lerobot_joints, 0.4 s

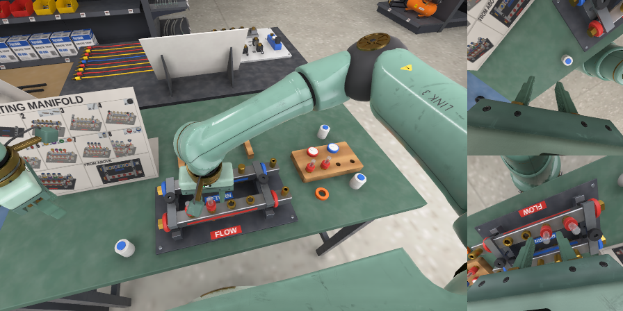R joints 90 13 -112 106 104 -82 126, 351 -15 143, 1 0 -100, 12 99 0, 43. L joints 88 68 -95 122 114 -100 -149, 372 305 221, 0 0 -100, -82 -58 0, 41. Torso joints 451. Base. Camera 106 -16 631, 59 -14 -79, -23 -97 0
{"right_j1.pos": 90.3, "right_j2.pos": 12.8, "right_j3.pos": -111.8, "right_j4.pos": 106.2, "right_j5.pos": 104.2, "right_j6.pos": -82.3, "right_j7.pos": 126.5, "right_grip.pos": 39, "left_j1.pos": 87.7, "left_j2.pos": 67.7, "left_j3.pos": -94.5, "left_j4.pos": 121.6, "left_j5.pos": 114.4, "left_j6.pos": -100.2, "left_j7.pos": -149.4, "left_grip.pos": 38, "t1.pos": 451.1, "forward.pos": 0.0, "left.pos": 0.0, "turn_left.pos": 0.0}

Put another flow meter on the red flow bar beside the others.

{"right_j1.pos": 92.6, "right_j2.pos": 27.6, "right_j3.pos": -109.6, "right_j4.pos": 113.7, "right_j5.pos": 106.4, "right_j6.pos": -85.4, "right_j7.pos": 110.7, "right_grip.pos": 39, "left_j1.pos": 87.7, "left_j2.pos": 67.8, "left_j3.pos": -94.5, "left_j4.pos": 121.6, "left_j5.pos": 114.3, "left_j6.pos": -100.2, "left_j7.pos": -149.5, "left_grip.pos": 38, "t1.pos": 451.4, "forward.pos": -0.2, "left.pos": 0.1, "turn_left.pos": 0.0}
